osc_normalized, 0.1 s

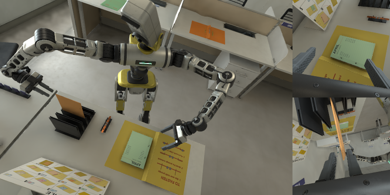R 225 -527 257, 35 84 -41, -92 39 0, 24. L 500 96 236, 11 -73 -68, -93 17 -33, 110. Base. Camera 807 -175 1064, -56 19 -80, 9 98 17

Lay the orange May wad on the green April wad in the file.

[0.004, 0.009, -0.043, 0.000, 0.000, 0.000, 0.57, 0.000, 0.000, 0.000, 0.000, 0.000, 0.000, -1.00, 0.000, 0.000, 0.000]
